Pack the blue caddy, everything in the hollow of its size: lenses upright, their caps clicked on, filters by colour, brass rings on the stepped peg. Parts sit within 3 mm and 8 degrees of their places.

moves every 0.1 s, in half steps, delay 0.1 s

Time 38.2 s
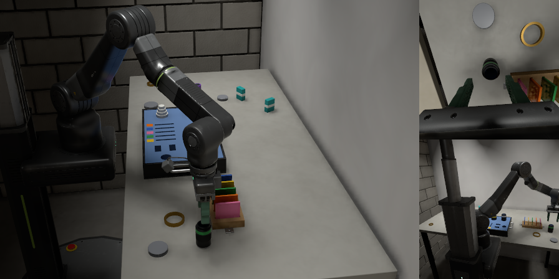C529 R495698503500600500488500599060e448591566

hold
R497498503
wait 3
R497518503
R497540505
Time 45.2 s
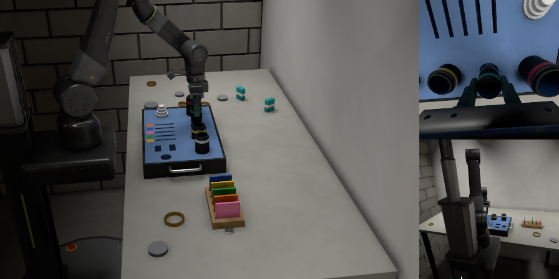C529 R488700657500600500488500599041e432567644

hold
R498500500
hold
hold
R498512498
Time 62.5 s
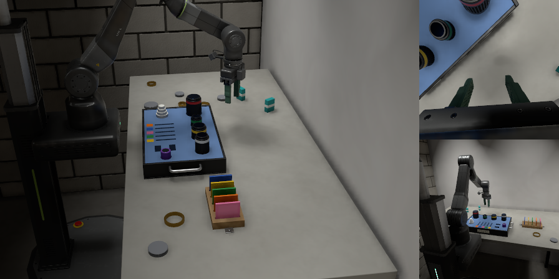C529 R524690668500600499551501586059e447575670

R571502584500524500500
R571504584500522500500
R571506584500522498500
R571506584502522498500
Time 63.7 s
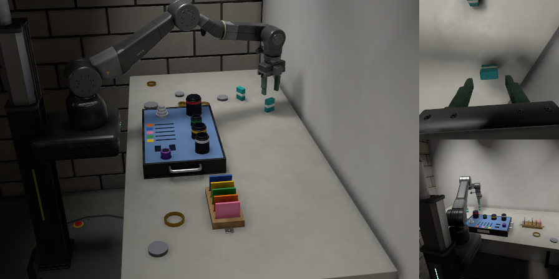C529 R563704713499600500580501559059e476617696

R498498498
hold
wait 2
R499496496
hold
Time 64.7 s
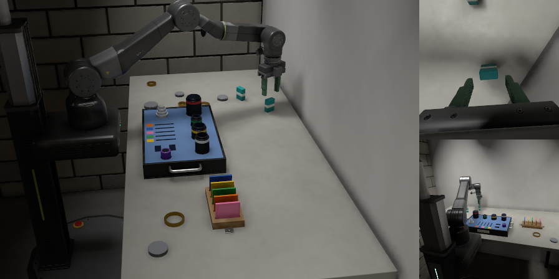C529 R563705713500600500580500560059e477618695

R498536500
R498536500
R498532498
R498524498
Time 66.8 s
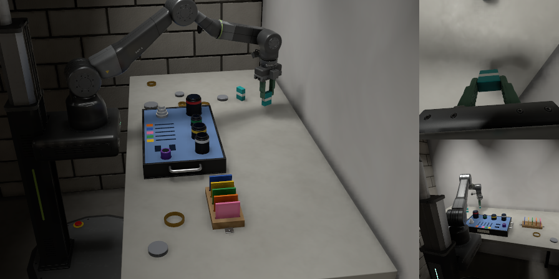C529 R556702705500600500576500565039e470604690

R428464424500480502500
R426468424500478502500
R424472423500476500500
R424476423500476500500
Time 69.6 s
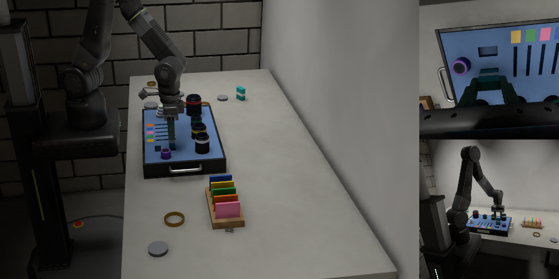C529 R467699613499600500488500599039e426564645

hold
hold
R500500502
R499500504
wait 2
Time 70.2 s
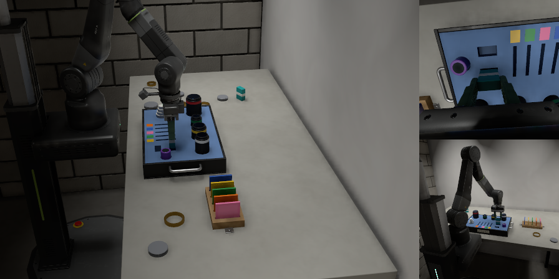C529 R467699614499600500488500599039e426564645

hold
R500504500
R502510500
R500514502
R500514502
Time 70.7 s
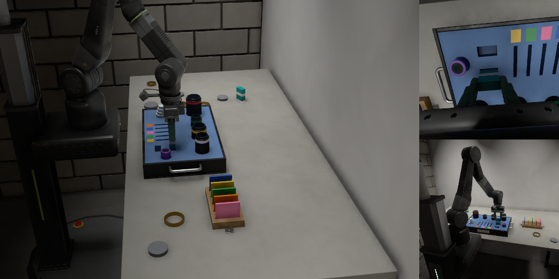C529 R468701614499600500488500599039e428565645

hold
hold
hold
R498510502
R498522502
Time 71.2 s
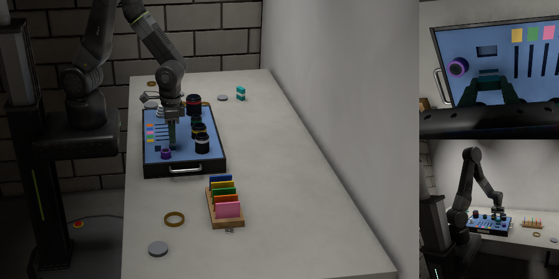C529 R468703614499600500488500599039e430566644

R500526500
R498524500
R498516502
R498508502500500500513
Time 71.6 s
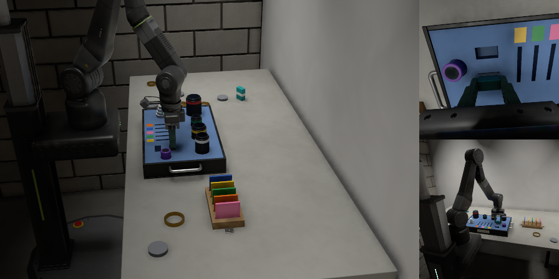C529 R468708614499600500488500599039e435568642

hold
hold
hold
hold
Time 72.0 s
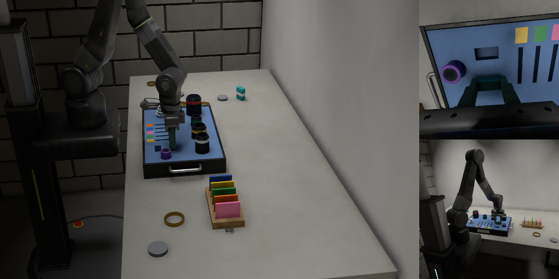C529 R468709614499600500488500599049e435568642

hold
hold
hold
R500478502
R501452504500500500507
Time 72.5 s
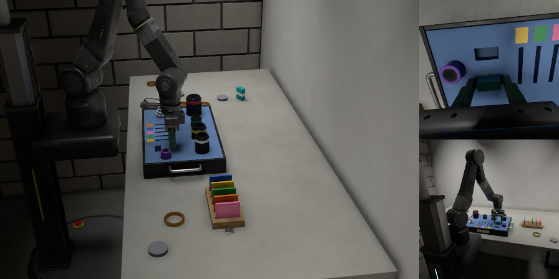C529 R468709614499600500488500599052e434568643

R508430520500498500500
R518420540500496500500
R532430566500494500500
R540450584500494500500
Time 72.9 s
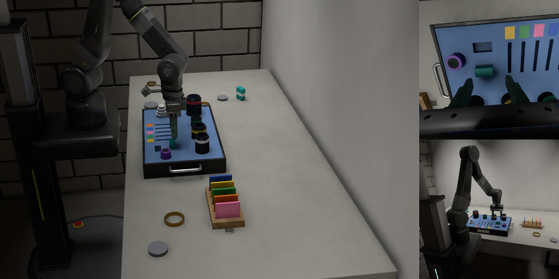C529 R471693620499600500486500599059e422562651

R546468593500492500500
R548480595500490500500
R550488598502490498500
R550492598502490498500
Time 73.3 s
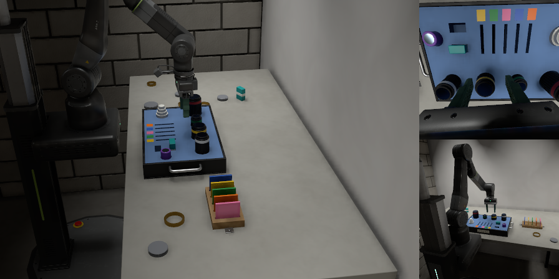C529 R480687637499600499480501598059e420561657

R550496598502490500500
R550500598502488500500
R550500598502488498500
R550500598500488498500
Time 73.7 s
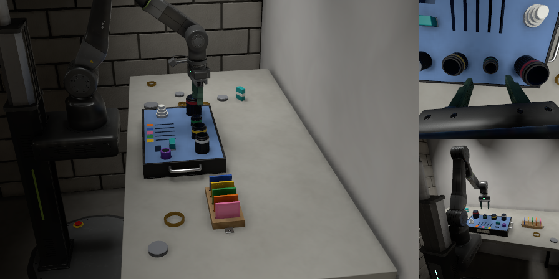C529 R492686661499600500471500596059e427564667

R550502598500488500500
R550502598502488500500
R550500598502488500500
R548500597502488498500
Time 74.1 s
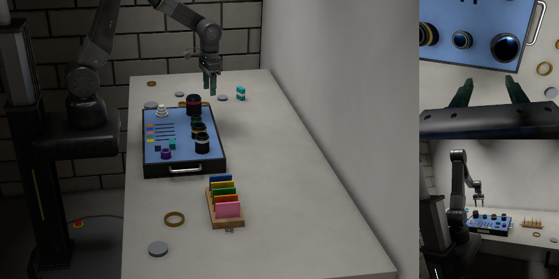C529 R502686680499600499464500593059e432567674

R548500597500488498500
R548500595500488498500
R548502595502490500500
R548504595502490500500
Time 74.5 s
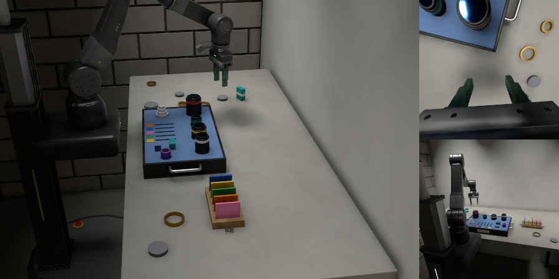C529 R513687701500600499456501590059e440573685

R548508595502490498500
R548512595500490498500
R546518593500490498500
R545528591502490500500
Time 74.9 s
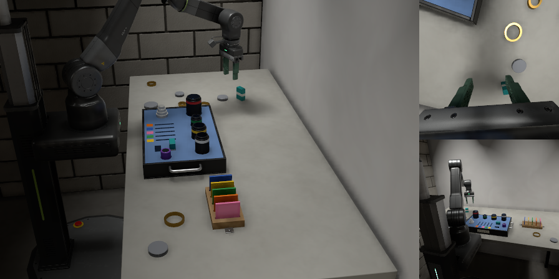C529 R524689722500600499449500586059e448583696

R543542582502492500500
R537556571500494498500
R523556546500496498500
R510548520
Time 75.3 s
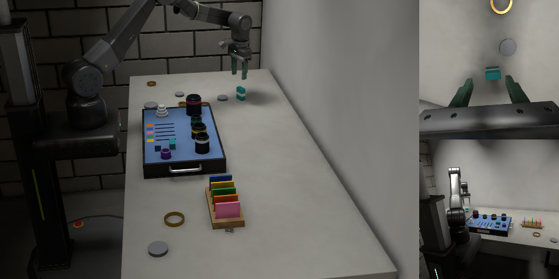C529 R533698741500600499444500583059e457598708

R501526504
R498508500
hold
hold
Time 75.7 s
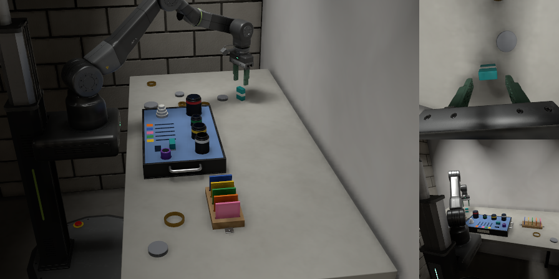C529 R534705744500600500443500582059e459603711

hold
hold
R499496496
R499496494
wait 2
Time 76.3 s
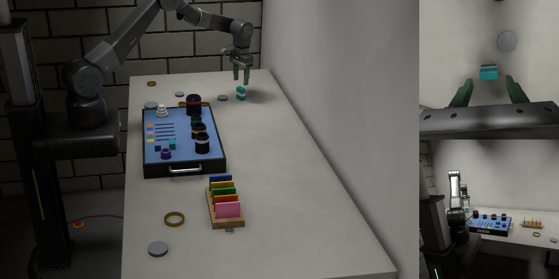C529 R535704743500600500443500582059e459603710

hold
R496514497
R496528497
R498536498
R500534498
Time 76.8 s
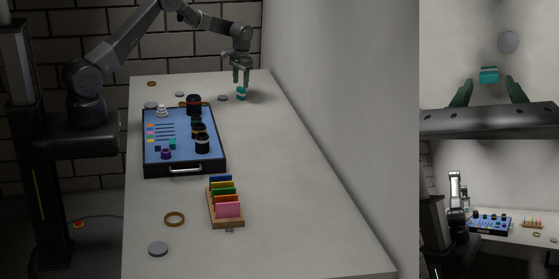C529 R535710743500600500443500582059e460605711

R498530498
R498522498
R498512498
R498504498
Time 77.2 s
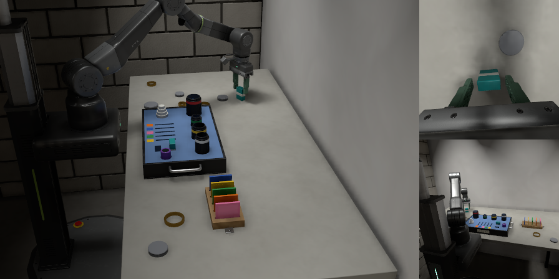C529 R535715743500600500443500582059e462608712

hold
R498498498500500500472
hold
hold
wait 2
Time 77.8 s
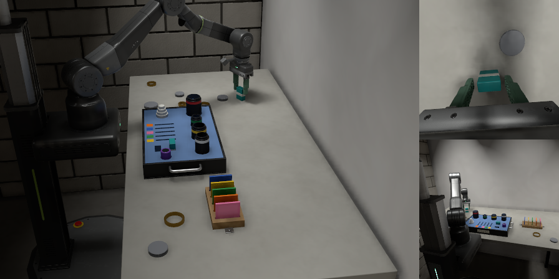C529 R535715743500600500443500582039e462608712

hold
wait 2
R496476497
R495450495
R489424483
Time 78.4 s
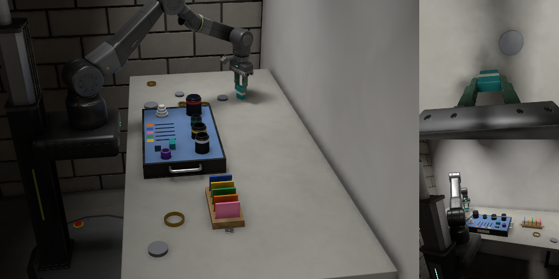C529 R534710743500600500443500582039e460605711

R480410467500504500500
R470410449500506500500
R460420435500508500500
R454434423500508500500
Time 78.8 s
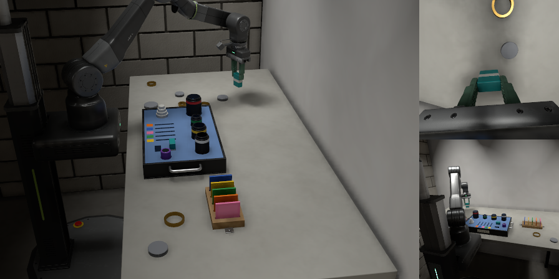C529 R528692733500600500447500585039e452590703

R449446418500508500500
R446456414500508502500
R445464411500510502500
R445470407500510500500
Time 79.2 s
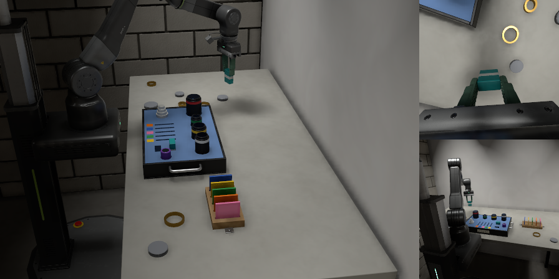C529 R519684717500600500451500587037e444579694

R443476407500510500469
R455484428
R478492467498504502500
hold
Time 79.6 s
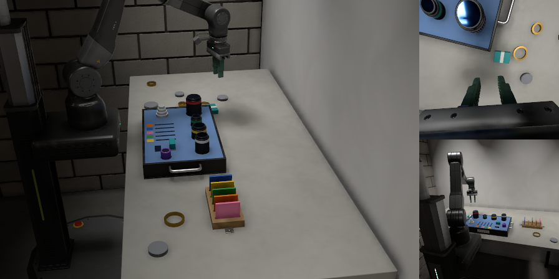C529 R509679700500600500457500590028e434569682

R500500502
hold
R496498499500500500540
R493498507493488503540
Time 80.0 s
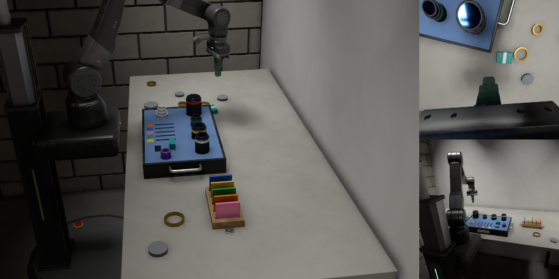C529 R509679701500600499457500590000e434569683

R489498516485474505540
R488498520480466508540
R486498520480462510540
R487498516478462510532
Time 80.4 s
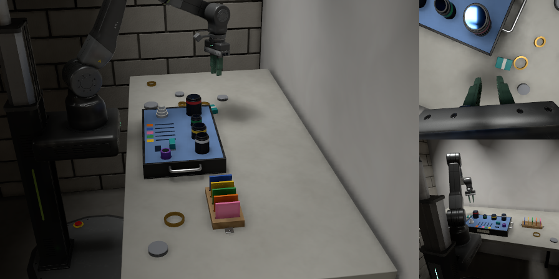C529 R507679705496599486437508577045e435572688

R487498514478462510500
R489496514478462510500
R491496513478462510500
R491498513478460510500
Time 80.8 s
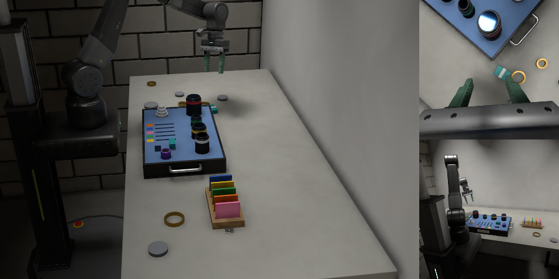C529 R504679708495595468417514554059e436575695

R491496513478460510500
R491496513478462510500
R491496513480462510500
R493496513480462510500
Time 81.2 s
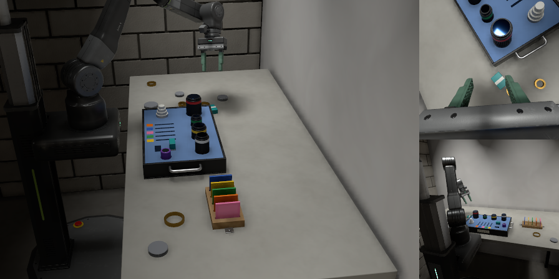C529 R503678711499588453405514529059e436577700

R493496513478462510500
R493498515478462508500
R493498515478462508500
R493500517478462510500
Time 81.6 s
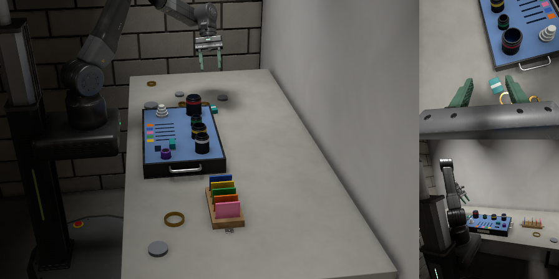C529 R502678715510579439401509494059e434580708

R492504521478462510500
R488514528484470507500
R483528533491480504500
R486558530495490503500
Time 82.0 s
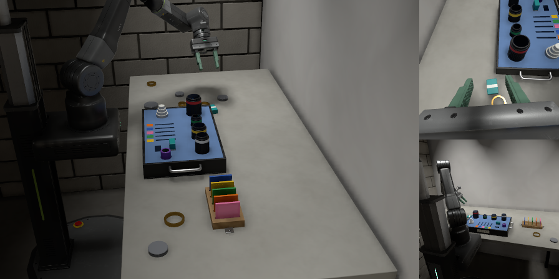C529 R500681721520571433404501472059e432583715

R489588522
R494604511
R495606503
R496588497
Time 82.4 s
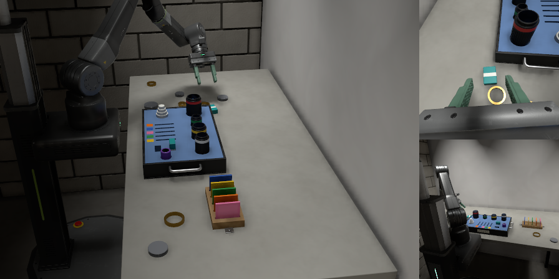C529 R498703725521571432404500471059e438595724

R498564498
R498534498
R498512500
hold
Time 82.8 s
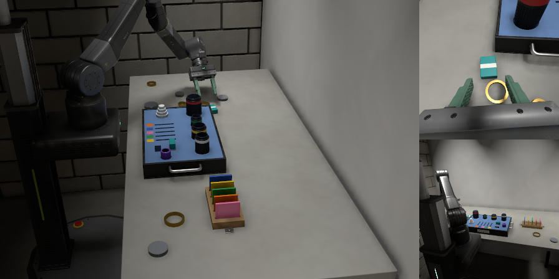C529 R498712725521571433404500471059e440600727

hold
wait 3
R500498500
hold
hold
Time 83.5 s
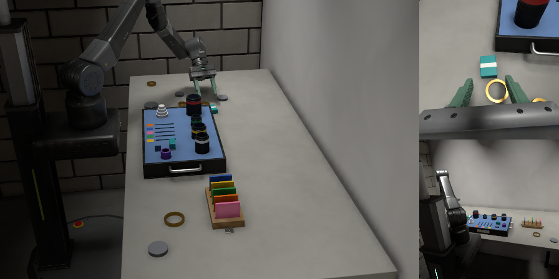C529 R498712725521571433404500471059e440600728

hold
R504514480
R507530465498502500500
R510538459
R510536461
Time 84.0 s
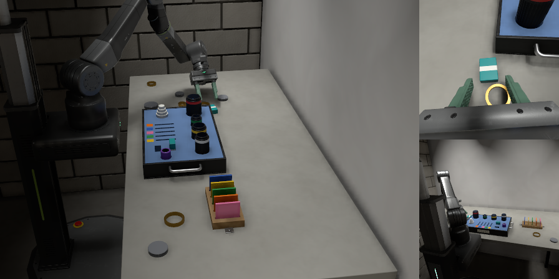C529 R500716720520571432404500471059e442602727

R509530467
R505522475
R501512486
hold
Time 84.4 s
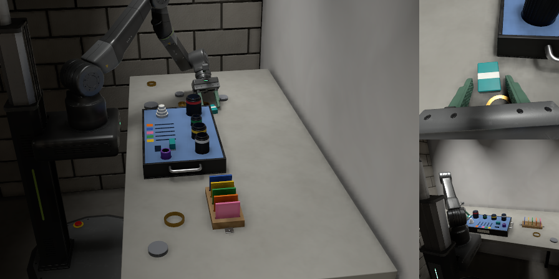C529 R502723714520570432404500471059e447605726

R498498498
R498498498500500500472
hold
hold
hold
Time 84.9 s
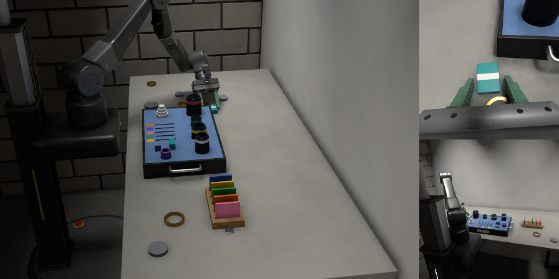C529 R501723714520570432404500471040e447605726

hold
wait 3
R500476498
R500454498
R498434498
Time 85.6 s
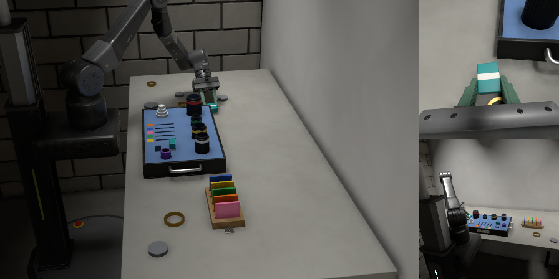C529 R502720714520570432404500471039e447604726

R498426500504500501500
R498436502518500504500
R500452502533500509500
R504464501540500512500
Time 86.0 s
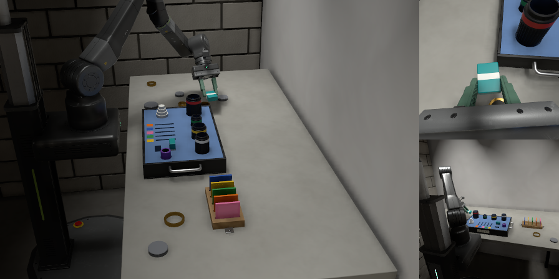C529 R502705715518579442404500471039e441590716

R508472502542500513500
R514480501542500513500
R519486498544500513500
R521492496544500513500
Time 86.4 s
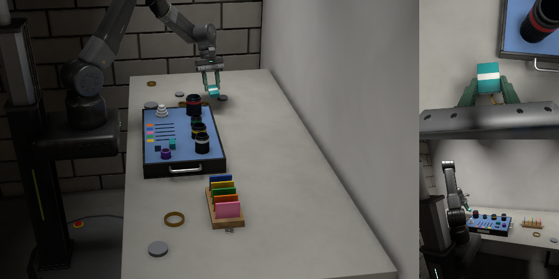C529 R505701715509595470404500471039e440581704

R521496496542500513500
R521498496542500513500
R519498496542500515500
R519498496544500513500
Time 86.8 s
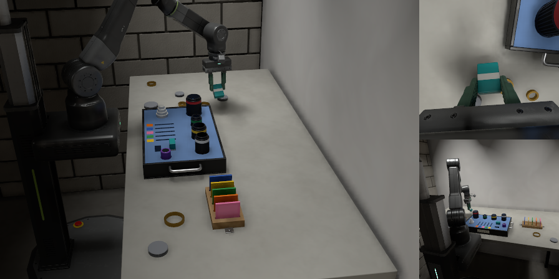C529 R510701715499600502404499471039e445580694

R519498496544500513500
R521496496544500513500
R521496496542500513500
R521498496542500513500
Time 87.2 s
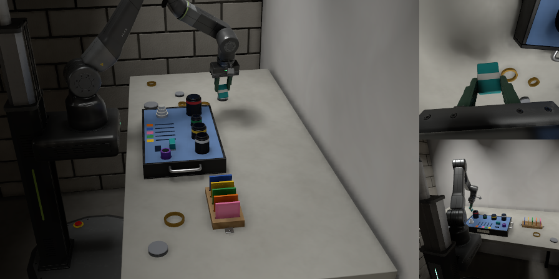C529 R515700714490594534404500471039e452582684

R521504496544500513500
R519514496544500513500
R515522497542500513500
R506532499531500508500
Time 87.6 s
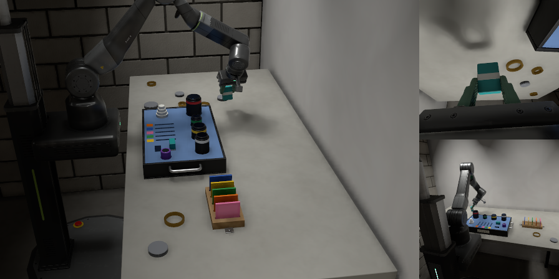C529 R519704713481577561404500471039e464591676

R500538500517500506500
R498536502507500504500
R498530502
R498518500
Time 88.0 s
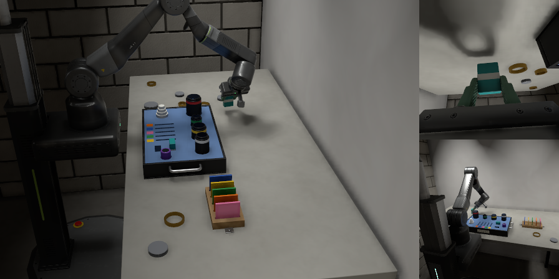C529 R519711714479571568404499471039e470598674

hold
hold
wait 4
R498500502
hold
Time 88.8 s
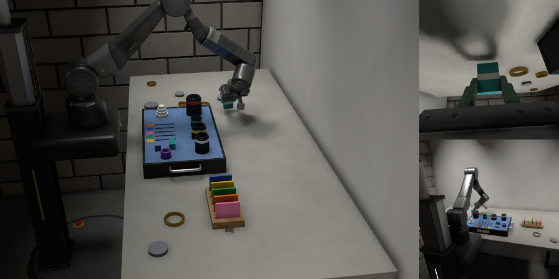C529 R519712714479571567404499471039e471598674

R498498500
hold
R498500500
R498508500498500500500
R498514500
